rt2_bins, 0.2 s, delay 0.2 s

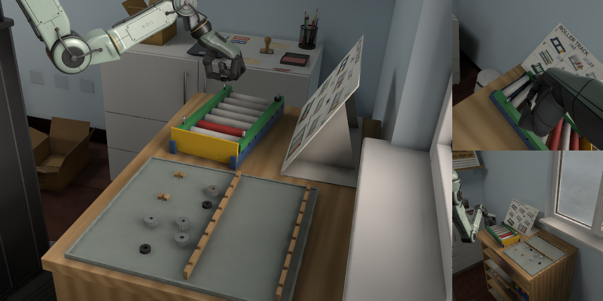R 406 485 106, 1 -1 -100, 89 46 0, 8, tips 22 35 128, 24 73 131, 8 52 87, -14 48 77. Base. Camera 1153 -718 668, -45 74 -49, 84 54 4

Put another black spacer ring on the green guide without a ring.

0 126 132 121 128 128 128 240 128 128 128 128 128 128 128 128 128 128 128 128 128 128 128
